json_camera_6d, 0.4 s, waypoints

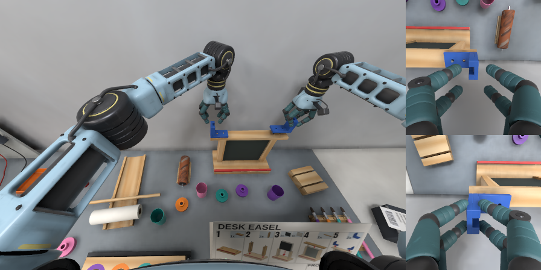R 373 -58 559, -1 65 76, -100 3 -3, 12, tips 18 -14 130, 19 14 130, -19 14 130, -19 -15 130. L 42 -70 540, -1 67 74, -100 1 -2, 34, tips 18 25 131, 19 -24 131, -19 -24 131, -19 25 131. Base. Head -1 48. Camera 690, 0 -67 -74
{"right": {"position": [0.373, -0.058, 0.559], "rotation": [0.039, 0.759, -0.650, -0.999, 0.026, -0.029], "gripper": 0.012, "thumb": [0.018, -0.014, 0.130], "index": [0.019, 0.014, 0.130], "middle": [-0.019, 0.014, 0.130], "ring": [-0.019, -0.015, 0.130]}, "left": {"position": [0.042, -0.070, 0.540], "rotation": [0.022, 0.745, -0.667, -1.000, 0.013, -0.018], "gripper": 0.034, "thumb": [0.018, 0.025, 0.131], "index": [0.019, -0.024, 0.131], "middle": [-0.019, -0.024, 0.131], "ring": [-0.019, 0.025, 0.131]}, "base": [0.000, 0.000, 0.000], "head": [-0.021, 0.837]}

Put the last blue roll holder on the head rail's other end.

{"right": {"position": [0.374, -0.053, 0.562], "rotation": [0.048, 0.757, -0.652, -0.999, 0.043, -0.023], "gripper": 0.000, "thumb": [0.018, -0.003, 0.126], "index": [0.019, -0.008, 0.118], "middle": [-0.019, -0.010, 0.118], "ring": [-0.019, 0.010, 0.117]}, "left": {"position": [0.042, -0.070, 0.540], "rotation": [0.022, 0.745, -0.667, -1.000, 0.013, -0.018], "gripper": 0.034, "thumb": [0.018, 0.026, 0.131], "index": [0.019, -0.025, 0.131], "middle": [-0.019, -0.025, 0.130], "ring": [-0.019, 0.026, 0.131]}, "base": [0.000, 0.000, 0.000], "head": [-0.021, 0.837]}
